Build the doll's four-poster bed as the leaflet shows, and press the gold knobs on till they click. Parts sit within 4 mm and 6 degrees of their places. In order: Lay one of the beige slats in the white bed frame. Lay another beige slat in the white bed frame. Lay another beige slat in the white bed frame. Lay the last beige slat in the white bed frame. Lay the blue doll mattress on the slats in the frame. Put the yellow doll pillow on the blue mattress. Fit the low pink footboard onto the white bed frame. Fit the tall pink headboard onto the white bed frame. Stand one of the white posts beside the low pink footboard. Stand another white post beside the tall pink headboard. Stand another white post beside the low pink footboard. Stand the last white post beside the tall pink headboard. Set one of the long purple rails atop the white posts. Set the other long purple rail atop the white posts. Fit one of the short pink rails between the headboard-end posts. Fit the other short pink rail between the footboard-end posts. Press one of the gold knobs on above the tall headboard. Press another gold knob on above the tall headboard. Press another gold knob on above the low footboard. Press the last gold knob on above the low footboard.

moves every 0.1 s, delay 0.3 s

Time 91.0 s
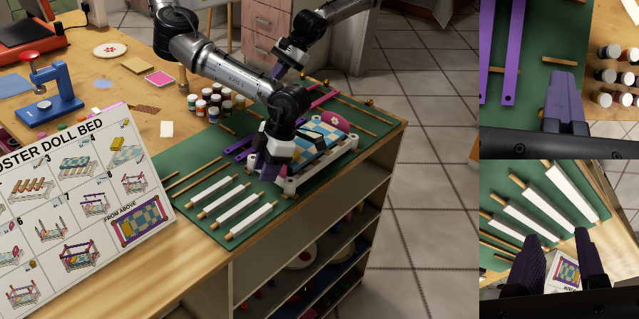C539 R516672452475596490531499405032e465611506 L527669557446579471432479570000e614614620

R499516496499481503500
R499517497499482503500
R499517498499486503500
R500516499499491502500
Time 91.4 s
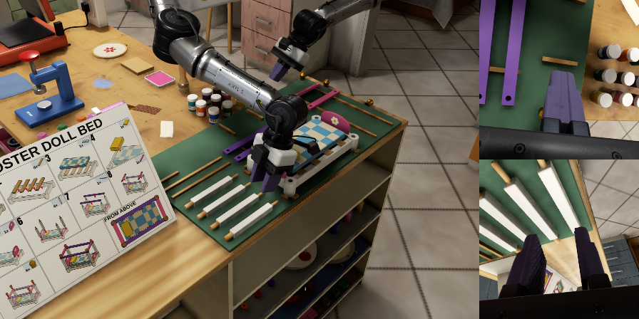C539 R516678449475595482556499417032e465613506 L527669557446579471432479570000e614614620

R500510500499495501500
hold
hold
hold
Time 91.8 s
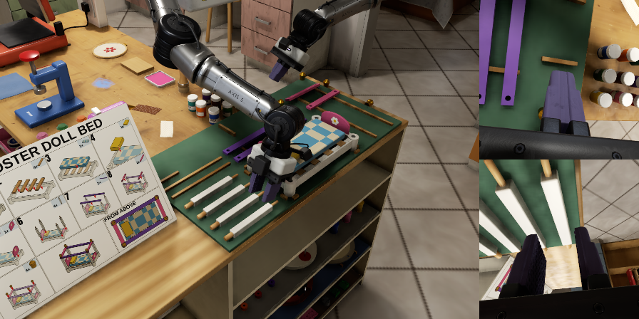C539 R515685449475594476570501429032e465616507 L527669557446579471432479570000e614614620

R500512500500501499500
R500525499
R500531500
R501526501
